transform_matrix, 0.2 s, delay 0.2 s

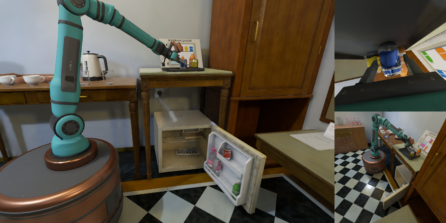R 889 23 937, 84 -26 -47, 29 96 0, 70. Base. Camera 18 -961 967, 56 77 -31, 81 -59 0
matrix: -0.453 0.289 0.843 0.889 0.136 0.957 -0.256 0.023 -0.881 -0.002 -0.473 0.937; gripper: 0.070
base: 0.000 0.000 0.000

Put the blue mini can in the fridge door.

matrix: -0.452 0.289 0.844 0.895 0.135 0.957 -0.255 0.022 -0.882 -0.002 -0.471 0.935
